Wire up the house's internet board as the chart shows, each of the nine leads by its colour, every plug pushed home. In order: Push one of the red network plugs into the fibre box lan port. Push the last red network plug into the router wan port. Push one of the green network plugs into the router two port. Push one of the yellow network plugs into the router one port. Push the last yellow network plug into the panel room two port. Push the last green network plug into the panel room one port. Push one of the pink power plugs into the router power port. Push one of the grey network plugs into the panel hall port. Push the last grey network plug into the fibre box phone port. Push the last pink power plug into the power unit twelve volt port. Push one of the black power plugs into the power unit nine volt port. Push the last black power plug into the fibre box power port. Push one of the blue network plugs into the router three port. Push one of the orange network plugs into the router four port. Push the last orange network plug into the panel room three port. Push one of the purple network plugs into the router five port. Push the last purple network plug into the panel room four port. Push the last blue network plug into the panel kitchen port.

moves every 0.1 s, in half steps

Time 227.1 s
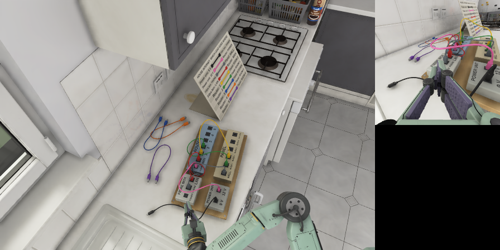C552 R486774359479528594598506520000e575731342

hold
hold
R500500500500500500500
hold
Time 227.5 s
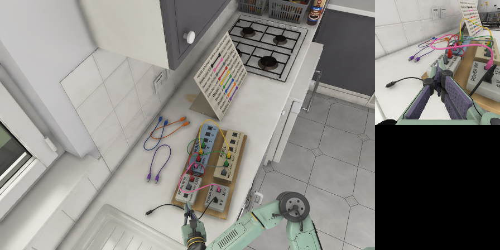C552 R486774359479528594598506520000e575731342

hold
hold
hold
hold
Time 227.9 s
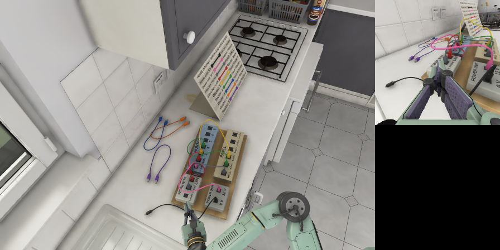C552 R486774358479528594598506520000e575731342

hold
hold
hold
hold
